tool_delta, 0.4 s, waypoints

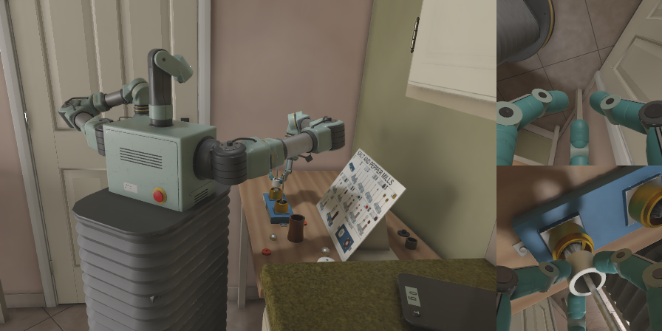R 142 500 1299, -27 92 -28, -65 -39 -66, 28, tips 0 -17 144, 23 9 146, -23 10 146. L -407 420 1371, 0 100 0, -89 0 45, 23, tips 0 20 147, 17 -10 147, -17 -10 147. Base. Camera 605, 1 33 95, 100 -4 0

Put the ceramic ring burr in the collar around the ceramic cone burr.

R500497508500500500485t500501500i488499496m512498496 L500500500500500500501t500501500i500500501m500500500 B500500500
